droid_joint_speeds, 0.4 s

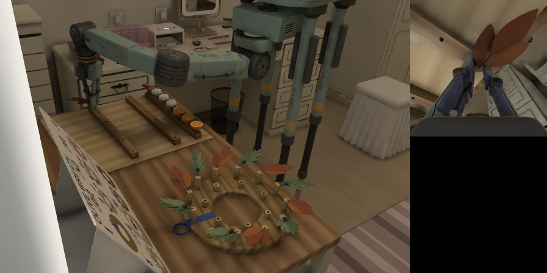R joints -1 99 86 86 81 94 72, 643 -386 52, 0 0 -100, 38 -92 0, 14. Torso joints 589. Base. Camera 1293 722 672, -65 -55 -52, -67 74 5

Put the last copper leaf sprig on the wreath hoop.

[0.01, 0.07, -0.06, -0.05, -0.07, 0.08, 0.02, 1.00, 0.000, 0.000, 0.000, 0.000]
